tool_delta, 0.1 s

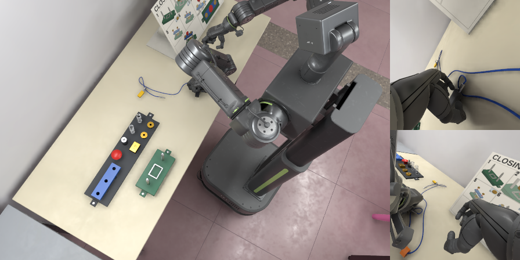R 168 1187 817, -4 94 -34, -99 0 12, 17, tips 14 19 91, 14 60 91, 6 37 62, -8 34 55, -18 33 50. L 111 1288 658, -4 94 -34, 99 -1 -15, 17, tips 14 -19 91, 14 -59 92, 5 -37 58, -9 -35 50, -18 -34 46. Base. Camera 1292, 7 94 35, 100 -8 0

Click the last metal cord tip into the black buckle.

R500500500500500500501t500500500i499501500m500501500r500500500l500500500 L500500500500500500499t500499500i500499500m500500504r500500503l500500502 B500500500
